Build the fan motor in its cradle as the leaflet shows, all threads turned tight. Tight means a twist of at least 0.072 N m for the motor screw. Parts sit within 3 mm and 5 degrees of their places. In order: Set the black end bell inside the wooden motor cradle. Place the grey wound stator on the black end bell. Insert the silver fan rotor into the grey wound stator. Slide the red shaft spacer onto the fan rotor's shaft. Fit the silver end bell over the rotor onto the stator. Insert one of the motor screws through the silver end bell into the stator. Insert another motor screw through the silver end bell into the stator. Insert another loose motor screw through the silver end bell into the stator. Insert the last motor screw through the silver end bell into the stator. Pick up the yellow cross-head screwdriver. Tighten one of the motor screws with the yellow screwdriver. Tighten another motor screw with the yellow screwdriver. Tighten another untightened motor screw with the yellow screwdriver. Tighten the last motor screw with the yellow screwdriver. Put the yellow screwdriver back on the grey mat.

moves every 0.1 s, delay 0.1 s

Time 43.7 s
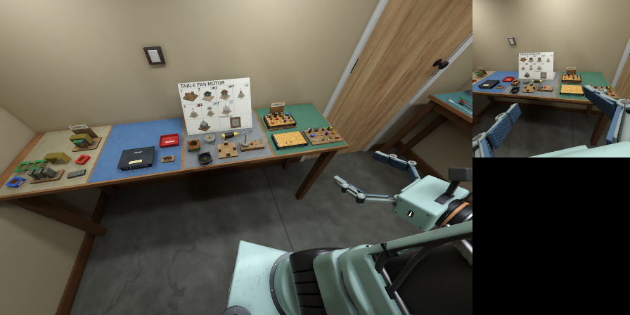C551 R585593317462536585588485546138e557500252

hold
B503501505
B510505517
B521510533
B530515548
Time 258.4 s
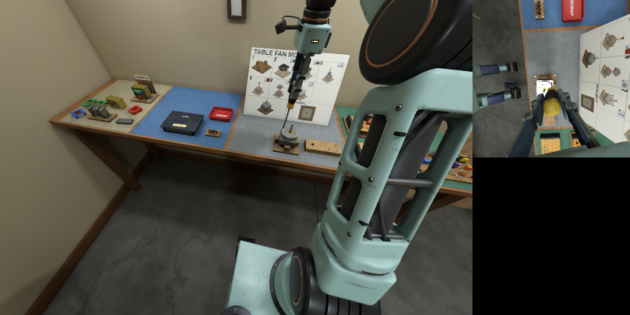C551 R550571383500600500480500598031e549511296

R500500500499447499500
R500499500499446499500
R500500500499447500500
R500500500499446500500e510502500
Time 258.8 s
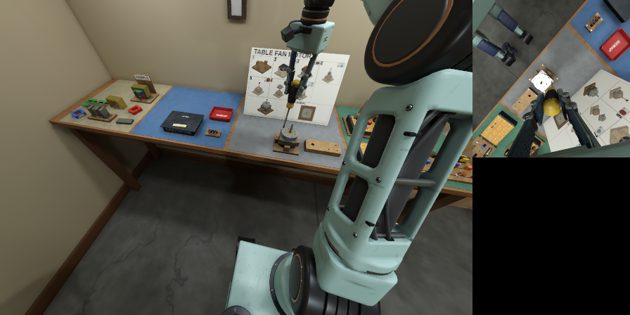C551 R550571383502600500416502554031e551511296

R500500500500446500500
R501500500500447500500
R500499500500447499500
R500500500499446499500
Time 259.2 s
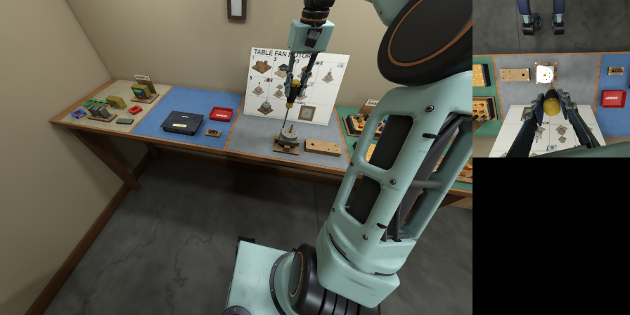C551 R550571383503600501403503477031e554512296

R500500500499446499500
R501500500499447500500
R500500500500446500500
R500500500500446499500
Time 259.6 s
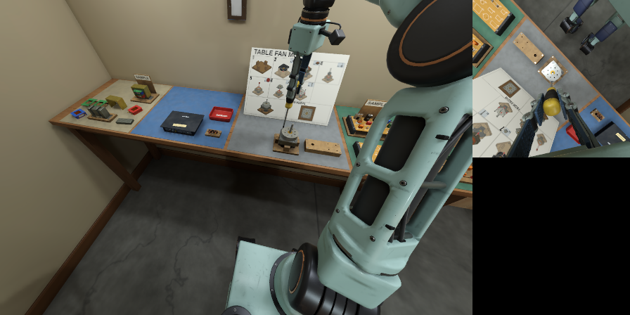C551 R550571383503600502450503413031e557512295

R500500499500447499500
R500500500499447499500e512504500
R500500500499447500500
R500500500499447500500
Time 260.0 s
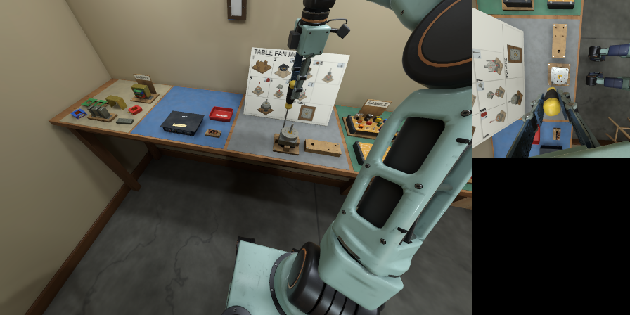C551 R550571383502600503528502404031e562513295

R500500500500451500500
R500501500500469500500
R500502500
R499504500500498500500
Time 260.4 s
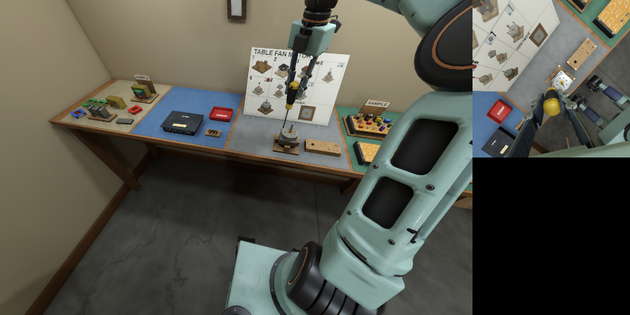C551 R550571383501600503569502427031e564514295

R500505500500503500500
R500504500500523500500
R500504501500544500500
R500503501500554500500
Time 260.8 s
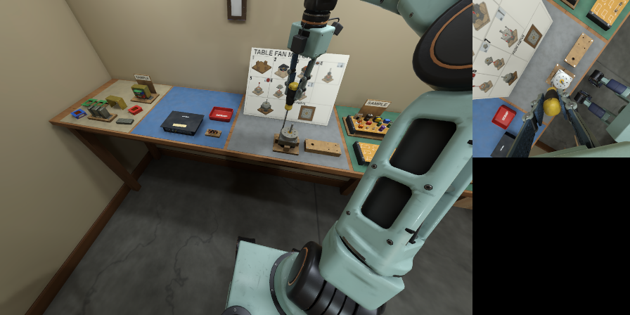C551 R550572383502600503542502409031e562513295

R500503500501556500500
R500503500501556500500
R500503501501555500500
R501503501500556501500
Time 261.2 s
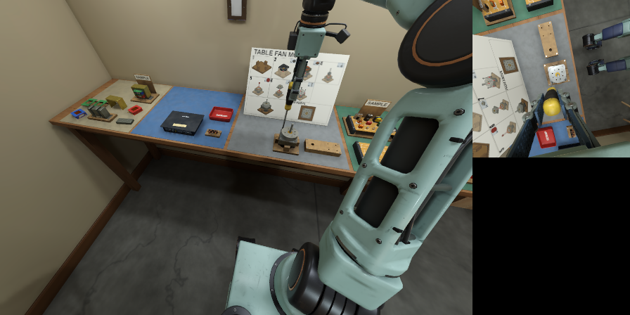C551 R550572383503600502462503408031e557512295

R501503501501556500500
R500503501501556500500e495500501
R500502501500556500500
R501502501501556500500
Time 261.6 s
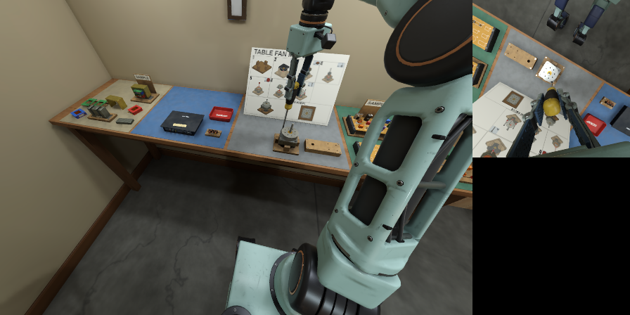C551 R550572383502600500406502465031e555512296

R501502501501557500500
R501502501501557500500
R501502501500556500500
R500502500501556499500
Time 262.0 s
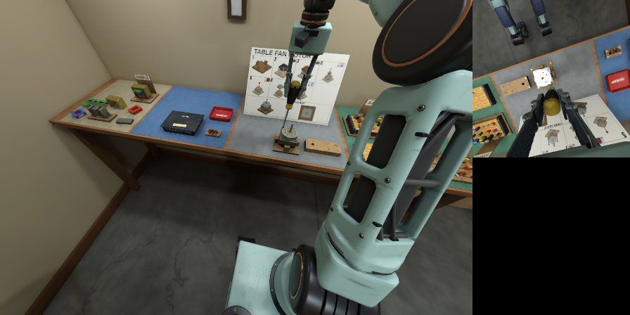C551 R550572383501600499411501546031e552512296

R500502500501556499500
R501502500501557500500
R501502501500556500500
R501502501500555500500
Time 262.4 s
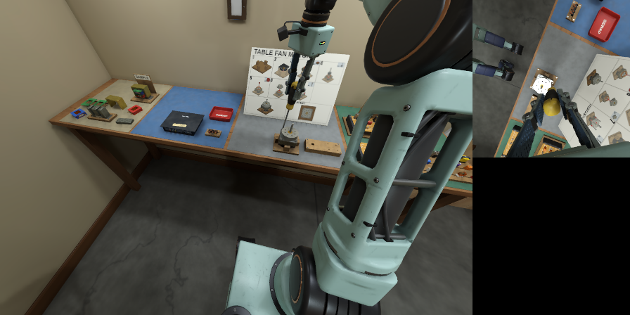C551 R550572383500600500474500596031e549511296

R500502501500555500500
R500502500500555500500
R500502500500556500500
R500502500500555500500e496497497
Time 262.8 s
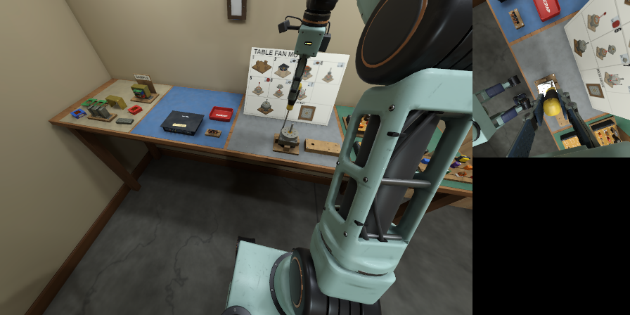C551 R550572383499600501553500585031e546510295

R500502500500552500500
R500502500500533500500
hold
hold
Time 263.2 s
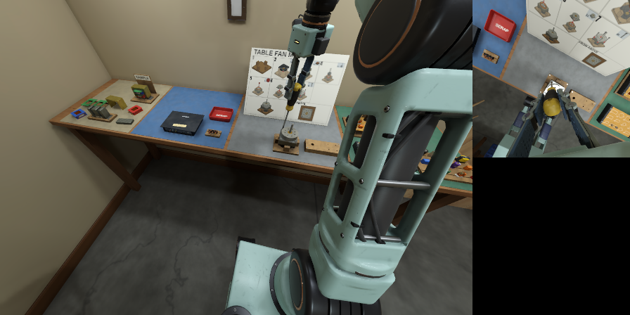C551 R550572383499600502587499550031e545510294

R500502500500501500500
hold
hold
R500499501500493500500
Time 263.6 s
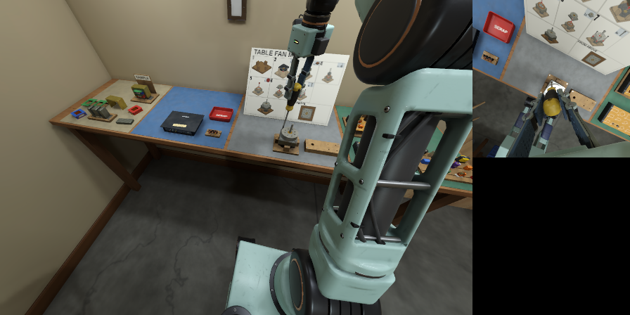C551 R550572383499600502587499549031e545510294

R500496501499484500500
R500495500500468500500
R501497500500454499500
R500499499500448499500
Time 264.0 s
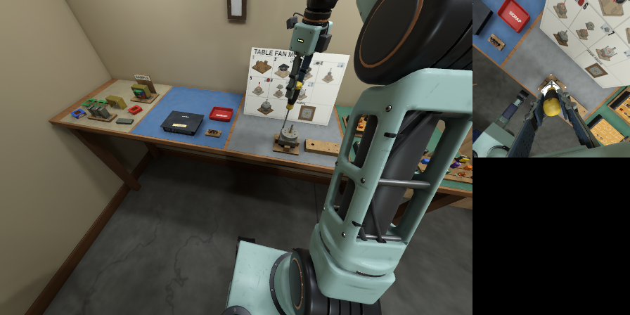C551 R550571383500600502557499582031e546510295

R500500500499446499500
R500500500499447500500
R500500500499447500500
R501500500500446499500
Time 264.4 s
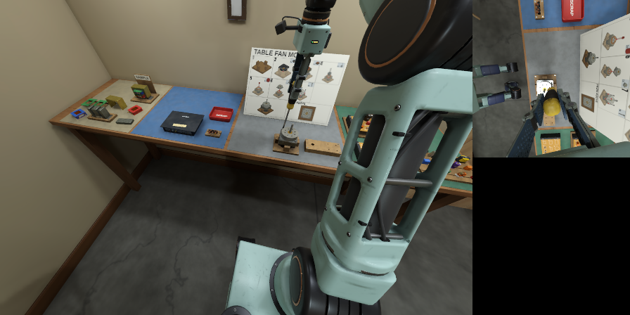C551 R550571383500600500481500598031e548511296

R500500500500446499500
R500500500499447500500e509503501
R500500500499447500500
R501500500499446500500
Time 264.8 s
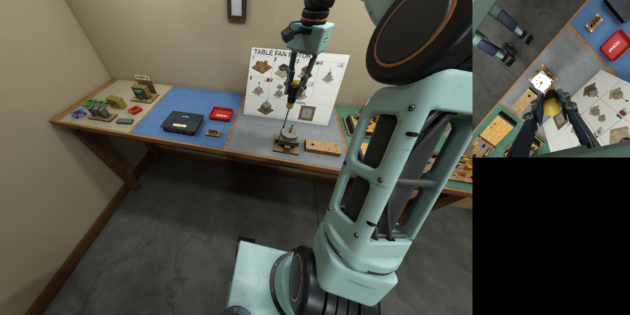C551 R550571383501600500416501554031e551512296

R500499500500446499500
R500500500500447499500
R500500499500447499500
R500500500499446500500
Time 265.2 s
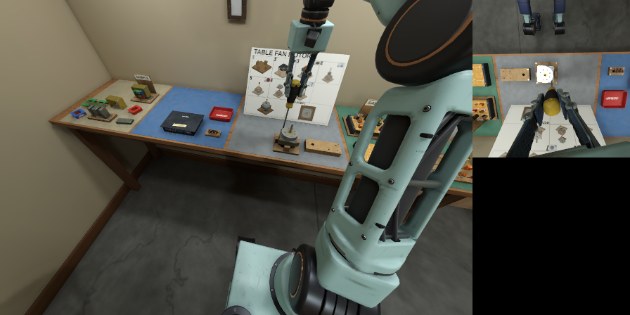C551 R550571383503600501403503476031e554511295

R500499500499447500500
R501500500499447499500
R500500500500447499500e510501498
R500500500500446500500
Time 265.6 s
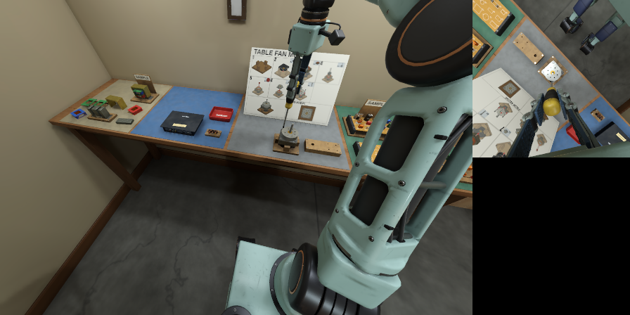C551 R550571383503600502449503414031e557512295

R501500500500446500500
R500500500499446500500
R499500500499446499500
R500500500500446499500
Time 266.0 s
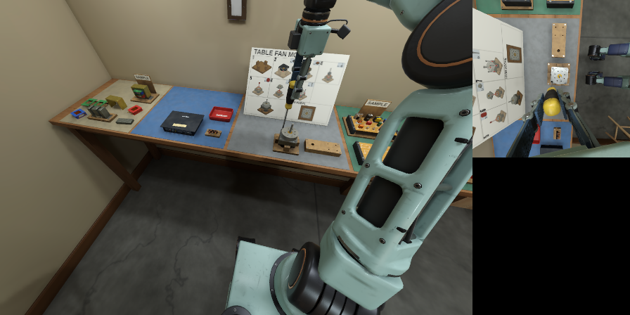C551 R550571383502600503527502404031e561513295

R500500500500450500500
R500501500500468500500
R500503500
R500503499
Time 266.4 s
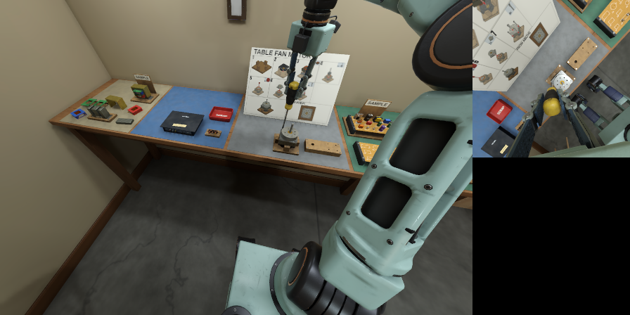C551 R550572383501600503569502428031e564514295

R501504500500504500500
R500504501500523500500
R500504501500544500500e494499500
R500504501500554500500
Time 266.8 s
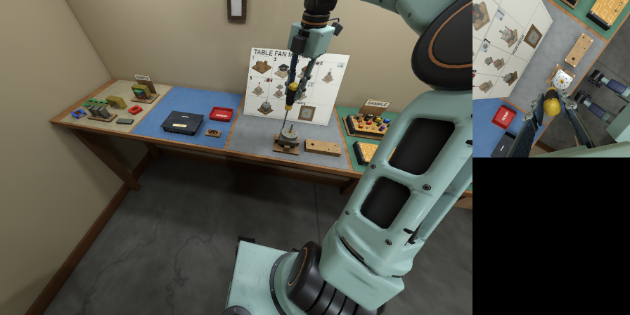C551 R550572383502600503542502409031e562513295

R500503501501556501500
R500503501501556501500
R500503501500556500500
R500503501500556500500
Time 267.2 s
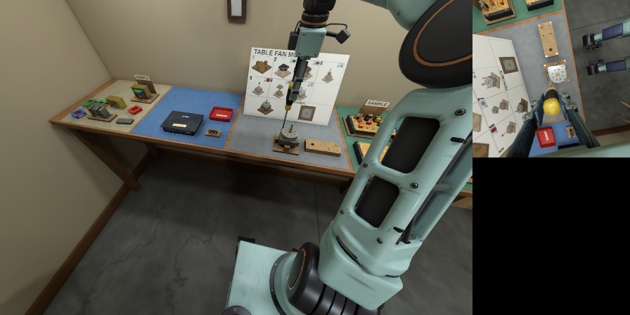C551 R550572383502600502462503408031e558512295

R500503501501556500500
R500503500501556500500
R500503501501557500500
R500502501501557500500
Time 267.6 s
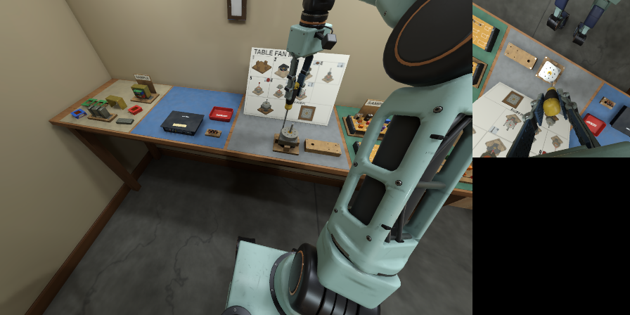C551 R550572383502600501406502466031e554512296

R501502501500556500500
R501502501500555500500
R500502501501556500500e496499500
R500502500501556499500
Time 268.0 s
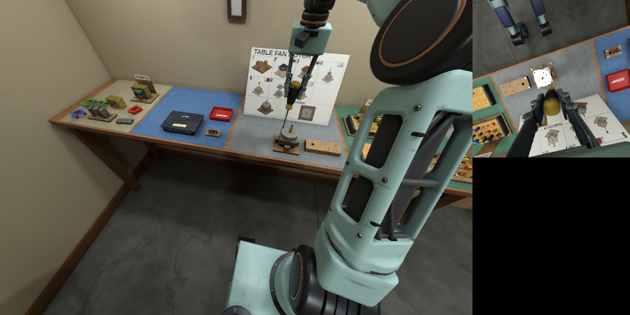C551 R550572383501600500411501546031e552512296

R500502501500556500500
R501502501500556500500
R500502500500555500500
R500502500501556499500
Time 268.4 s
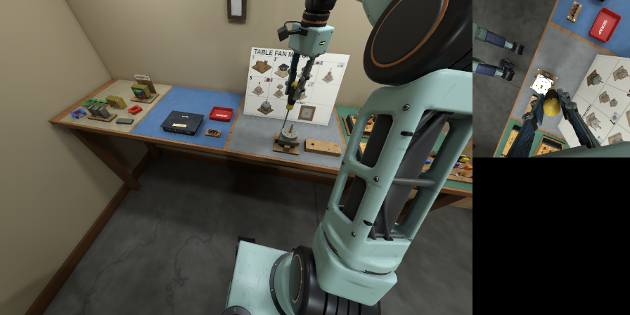C551 R550572383499600500473500596031e549511296

R500502500500556499500
R500502501500557500500
R501502500500556500500
R500502500501556500500
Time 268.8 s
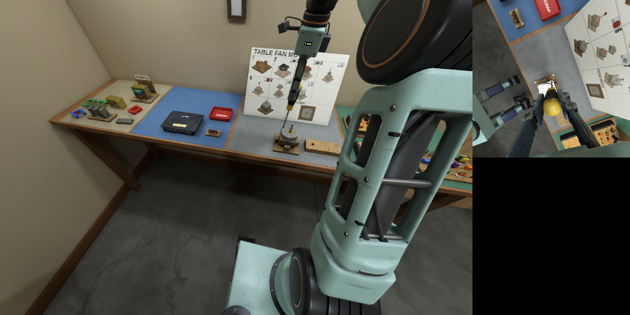C551 R550572383499600501553500585031e546510295

R500502500500552500500
R500502501500533500500
R500502501500513500500
hold
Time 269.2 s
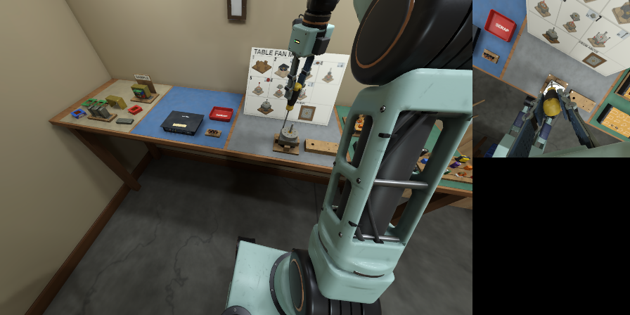C551 R550572383499600502587500549031e544510295

hold
R500499500500493499500
R500496500500484499500
R500495500500468499500
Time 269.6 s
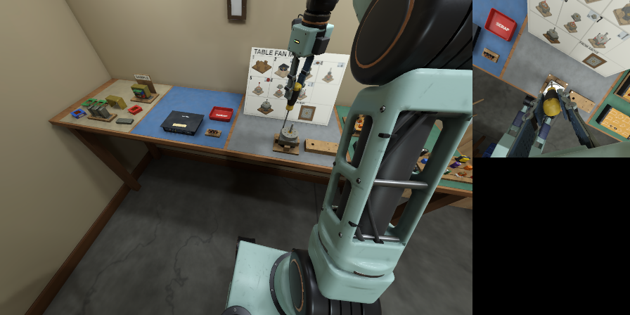C551 R550572383500600502581499559031e544510294

R500497500500454500500
R500500500499448500500e510502503
R501500500499447499500
R500500500499446499500
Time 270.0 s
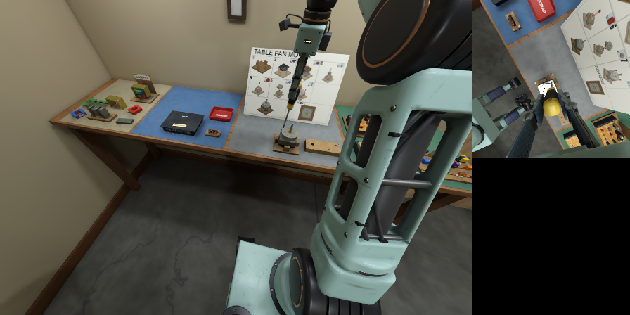C551 R550571383500600500521500598031e547511295

R499500500499446500500
R500500500500446500500
R500500500500447500500
R500499499500447499500
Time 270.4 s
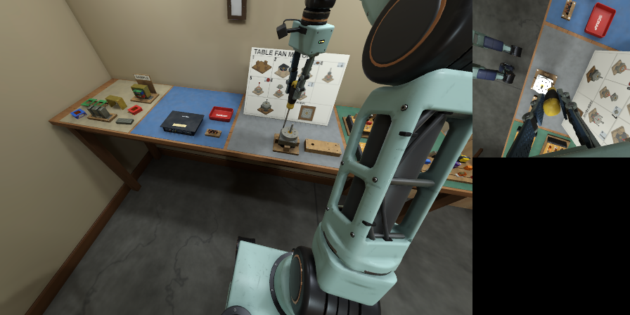C551 R550571383501600500443500582031e550511296

R500500500499447499500
R501500500499446499500
R500500500499446500500
R500500500499447500500
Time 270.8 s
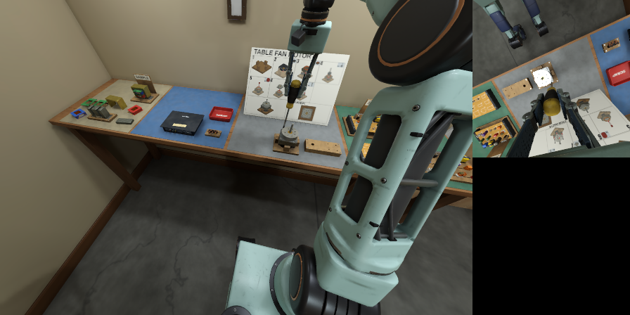C551 R550571383502600500401502517031e552512296

R500500500500446499500e510501499
R500500500500446499500
R501499499499446500500
R500500500499446500500
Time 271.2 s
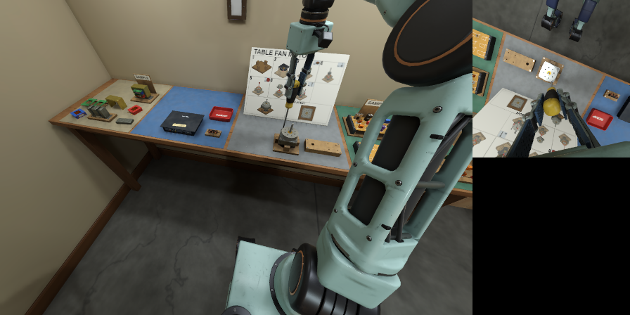C551 R550571383503600501420503440031e556512296

R500500500500447500500
R500500500500447499500
R500500500500447499500
R500500500499446499500
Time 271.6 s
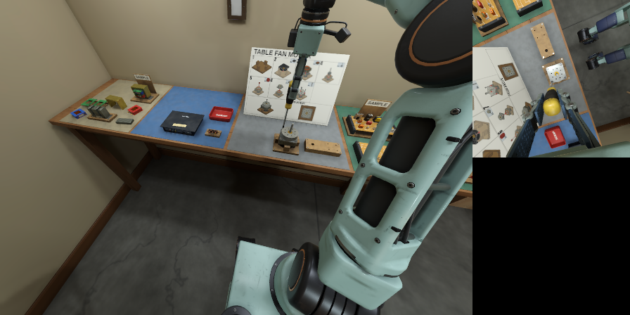C551 R550571383503600503487503401031e559512295

R500500500499446500500
R500500500500446500500
R500500500500450500500
R500501500500469500500
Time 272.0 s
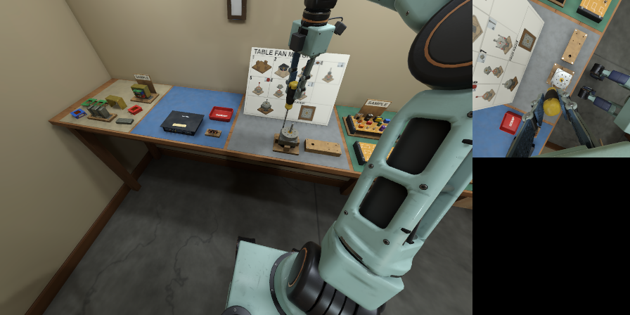C551 R550571383501600503561502421031e563513295

R500503500500489500500
R500503500
R500503500500504500500e503501501
R500504501500522500500
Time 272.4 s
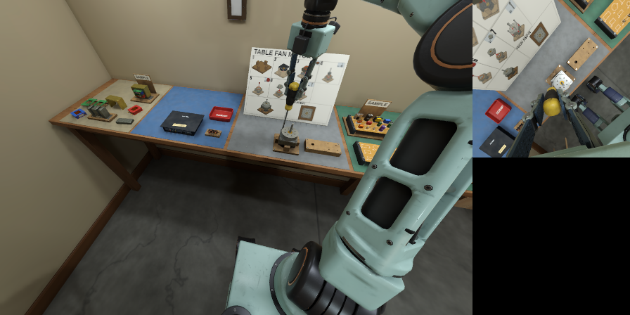C551 R550572383501600503567502426031e564514295

R500504500500542500500
R500503501500552500500
R500503501500553500500
R500503501501554500500
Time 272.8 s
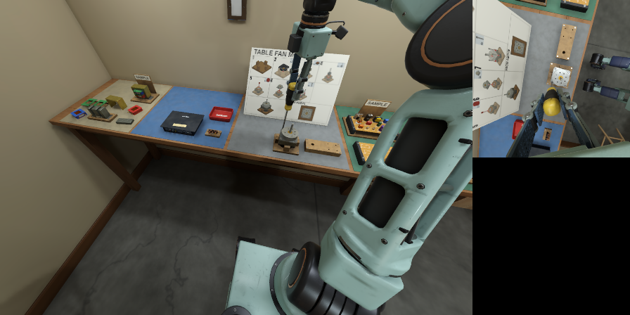C551 R550572383502600502505502400031e560513295

R500503500501553500500
R501503500501554500500
R501503501501553500500
R500503501501553500500
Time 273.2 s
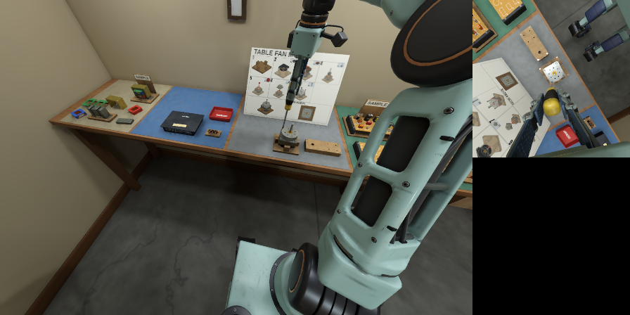C551 R550572383502600501433503426031e556512295

R500502501501554500500
R500502501501553500500
R501502501501554500500e496500502
R501502501501553500500
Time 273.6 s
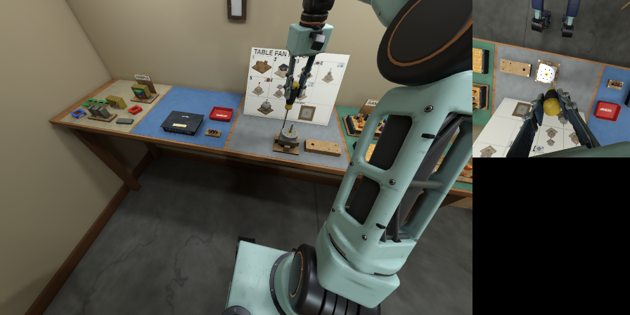C551 R550572383502600500400502496031e553512296

R501502501501554500500
R501502501500554500500
R500502501500554500500
R500502500501554499500
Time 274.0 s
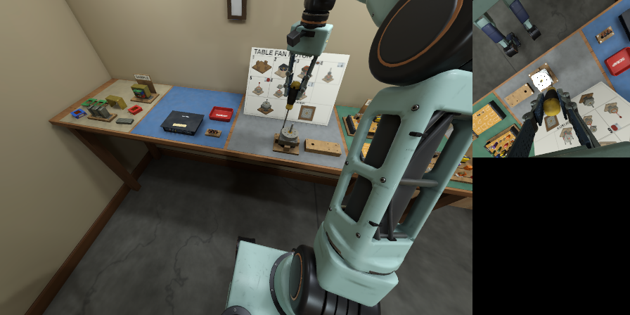C551 R550572383500600499427501568031e551512296

R500502500501554499500
R501502501500554500500
R501502501500554500500
R500502500500554500500
